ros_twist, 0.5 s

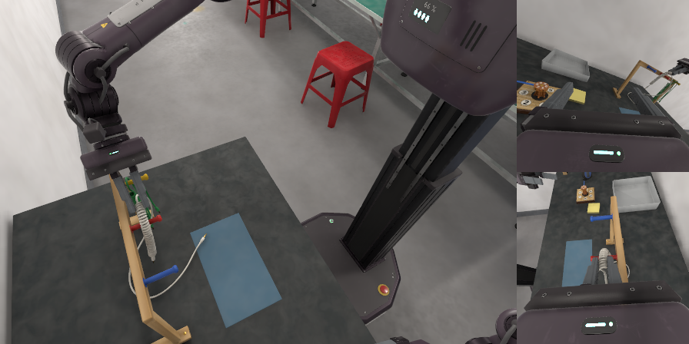R 644 -120 277, 1 71 -71, 100 -2 -1, 15. L 419 341 184, 96 -28 -7, -23 -90 37, 110. Base. Camera 582 253 777, -29 -53 -80, -88 47 1

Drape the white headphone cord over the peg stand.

right_twist: {linear: {x: 0.000, y: -0.007, z: -0.026}, angular: {x: 0.00, y: 0.00, z: 0.00}}
right_gripper: {position: 0.000}
left_twist: {linear: {x: -0.001, y: -0.001, z: 0.001}, angular: {x: 0.00, y: 0.00, z: 0.00}}
left_gripper: {position: 0.110}
cmd_vel: {linear: {x: 0.000, y: 0.000}, angular: {z: 0.000}}
